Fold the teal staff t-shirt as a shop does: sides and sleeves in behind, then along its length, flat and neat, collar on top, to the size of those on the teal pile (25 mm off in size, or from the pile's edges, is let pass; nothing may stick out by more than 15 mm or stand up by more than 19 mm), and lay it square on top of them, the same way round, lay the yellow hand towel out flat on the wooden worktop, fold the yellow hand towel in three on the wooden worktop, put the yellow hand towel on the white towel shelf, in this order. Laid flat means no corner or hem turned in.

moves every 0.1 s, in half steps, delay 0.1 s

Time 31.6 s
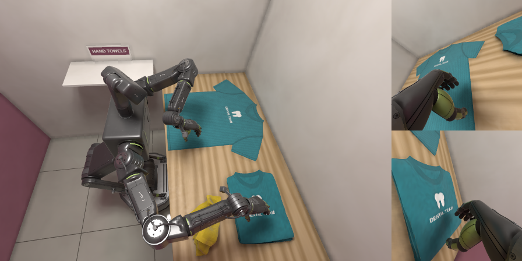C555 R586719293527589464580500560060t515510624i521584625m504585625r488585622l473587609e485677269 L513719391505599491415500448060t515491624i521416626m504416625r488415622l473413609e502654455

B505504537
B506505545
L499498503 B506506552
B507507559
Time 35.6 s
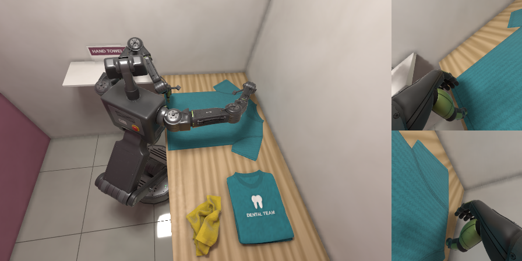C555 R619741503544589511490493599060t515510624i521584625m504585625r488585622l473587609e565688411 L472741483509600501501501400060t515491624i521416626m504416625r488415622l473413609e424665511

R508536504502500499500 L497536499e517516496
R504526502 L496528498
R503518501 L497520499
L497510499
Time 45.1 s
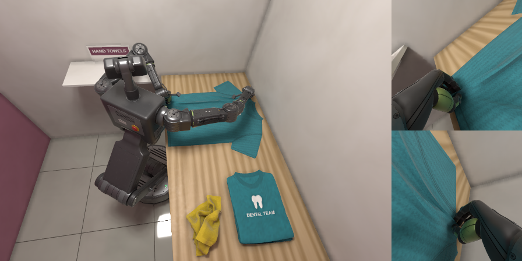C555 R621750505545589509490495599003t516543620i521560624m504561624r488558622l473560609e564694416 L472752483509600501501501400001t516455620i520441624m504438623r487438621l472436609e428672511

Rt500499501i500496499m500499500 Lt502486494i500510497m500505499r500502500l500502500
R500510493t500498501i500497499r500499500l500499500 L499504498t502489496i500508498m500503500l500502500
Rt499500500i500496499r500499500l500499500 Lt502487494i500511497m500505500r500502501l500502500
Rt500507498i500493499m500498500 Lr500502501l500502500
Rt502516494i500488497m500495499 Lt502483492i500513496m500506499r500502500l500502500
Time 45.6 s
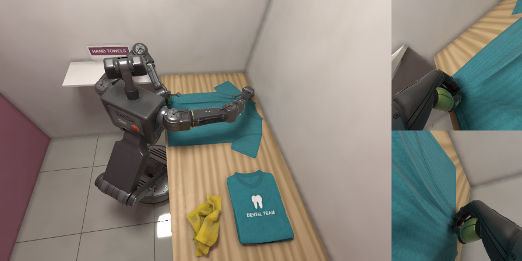C555 R621750505545589509490495599004t516541622i520560624m504560624r488557622l472559609e564694416 L472752483509600502501502400000t516455620i521441624m504439624r487441622l472439609e428672511

Rt504527486i499481493m501492497r500499500 Lt503478489i499516494m500507498r500502500
Rt504530483i499479491m501490496r500498500l500498500 Lt504474486i499518493m500509497l500501500
Rt505531481i499477490m501490496 Lt504471483i499520491m500510496r500502500l500502500
Rt506532481m500490496r500498500l500498500 Lt505470482i499521491m501511496
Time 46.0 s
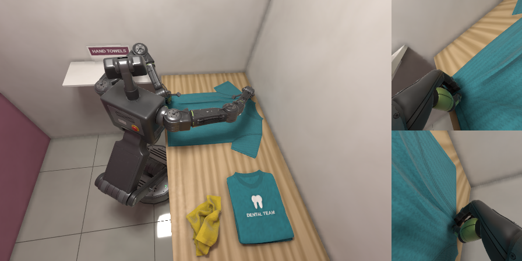C555 R621751505545589509490495599001t515543621i518560625m505558624r488555622l472557609e564694416 L473752483509600502501502400000t516454621i521440625m504440624r487443621l472441609e428672511

Ri502476490l500498500 Li499522490r500502500
Rt503533480m500489495r500498500 Lt504470481
R497514495t503534480m500488495l500498500 Ll500501500
Ri499475489r500498500
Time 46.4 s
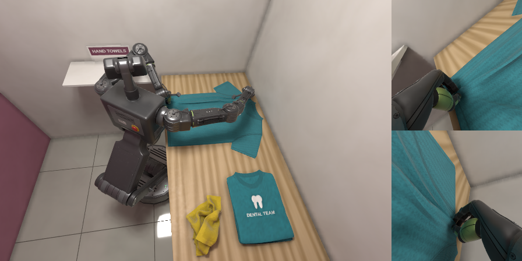C555 R621750505545589509490495599000t515543622i519559625m504558625r488553622l472555609e564693416 L473752483509600502501502400000t515454621i516440625m504441624r487445621l472443609e428672511

R501508497i500475489 Li504523490
Rm501488495l500499500 Lm500510496
Rt506535479i500474488r500499500
hold
Rm502488494r500499500l500499500
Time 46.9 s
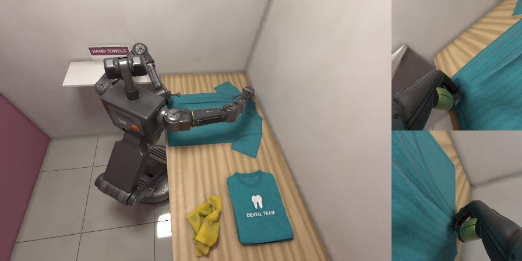C555 R621750505545589509490495599000t516543622i522559626m503557625r488552622l472554609e564693416 L473752483509600502501502400000t515454621i516440625m503442624r487445621l472443609e428672511

Rm502487494
hold
hold
hold
R497504495 L494498499500500500500
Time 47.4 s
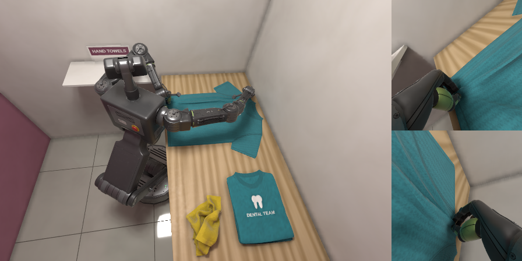C555 R622750505545589509490495599000t517543622i522559626m505557626r488551622l472553609e564693416 L473752483509600502501502400000t515454621i516440625m503442624r487445621l472443609e428672511

R497496495 L494490499
R497482495500500500500r500499500 L497478499503500501500m501510496
R498468494504500499500i497473488 L499466498506500501500
R497454492507500500500t503530484i497477491m499489495 L498456497506500501500r500501500
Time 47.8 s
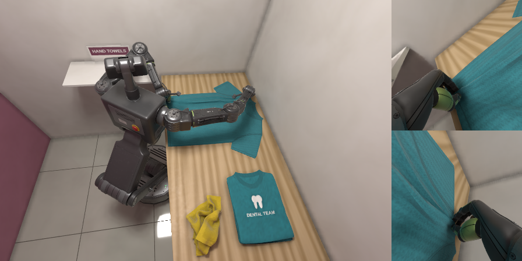C555 R622747504545589510490494599000t517543622i522559626m505557625r488551622l472553609e564692414 L472748483508600504501503400000t515454621i516440625m503442624r487445621l472443609e428670511

R497446492506500501500t502523489i498481493m499491496l500499500 L496450498507500500500
R498440494506502501500t501516494i498485495m500493498 L496444498508502502500
R498438494508502502500t500517493m501493497r500499500l501498500 L497440499508502502500e494456485
R498440494508500502500 L497442499508500502500e493442478
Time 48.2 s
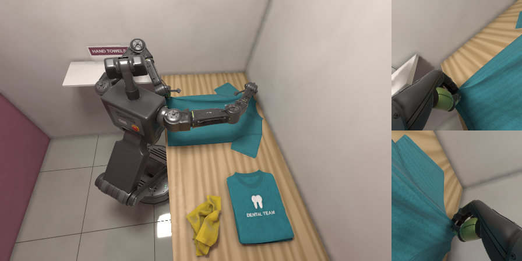C555 R622735503544589514491489599001t516541623i522558626m504556626r488550622l472552609e565688409 L472736483507599509500509400000t515454621i516440625m503442624r487446621l472443609e426662508

R498444494507500500500 L496446498507500500500e494438473
R497452495507502500500 L499454498506500501500e493454478
R498462497506502501500i499485494 L497464499506502501500e493470486
R498474497503500501500 L497474499e494476487
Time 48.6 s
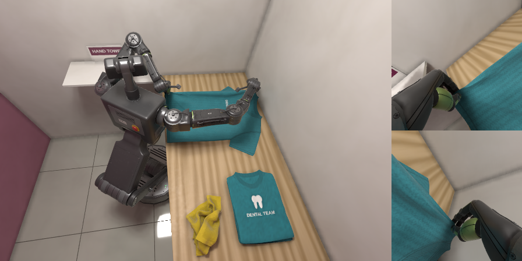C555 R622725502544588518492484598001t516541623i521558626m504556626r488549622l473551609e565685406 L472726483507599514499514401000t515454621i516440625m503442624r487446621l472443609e424651504

R497478499 L497480499503500501500e497476488
R496486498 L497488499e499486491
hold
hold
